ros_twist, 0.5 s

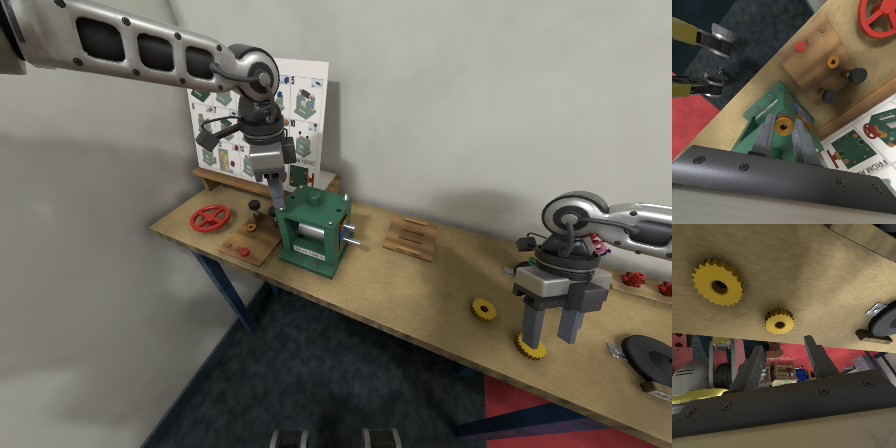R 255 -357 898, -50 -5 -87, 11 -99 0, 55. L 484 110 1018, 0 -1 -100, 98 19 0, 24. Base. Camera 122 0 1292, 72 -1 -70, -1 -100 0

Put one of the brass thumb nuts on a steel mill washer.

right_twist: {linear: {x: 0.000, y: 0.000, z: 0.000}, angular: {x: 0.00, y: 0.00, z: 0.00}}
right_gripper: {position: 0.055}
left_twist: {linear: {x: 0.000, y: 0.001, z: -0.015}, angular: {x: 0.00, y: 0.00, z: -0.22}}
left_gripper: {position: 0.014}
cmd_vel: {linear: {x: 0.000, y: 0.000}, angular: {z: 0.000}}
